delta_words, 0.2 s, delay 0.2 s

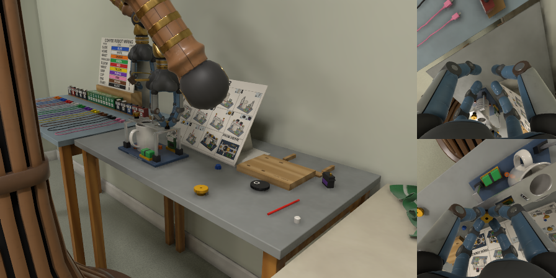R -142 306 1131, 0 100 0, 53 0 85, 18, tips 0 -18 178, 19 0 178, 1 20 178, -19 0 179. L -288 246 1539, 0 100 0, 50 0 87, 36, tips 0 28 179, 28 0 179, 0 -27 179, -28 0 178. Base. Camera 452, 0 31 95, 100 -1 0

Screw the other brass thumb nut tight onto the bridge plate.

R up 1 cw 15 close 15t500514492i480502488m497479487r522498487 L right 0 tipaway 0 close 1t500500500i500500500m500500500r500500500 B500500500
